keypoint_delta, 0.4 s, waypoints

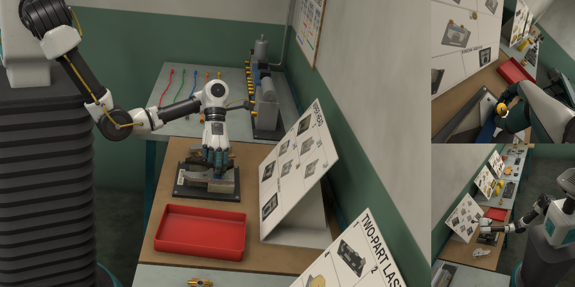R 68 686 1296, 0 100 0, 12 0 -99, 25, tips 14 26 124, 24 66 125, 6 66 125, -10 40 66, -22 39 59. Base. Camera 764, 4 42 90, 100 -9 0

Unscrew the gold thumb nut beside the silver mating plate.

R500500498493500480507500524t504530490i498485496m500485495r500500495l501501495 B500500500
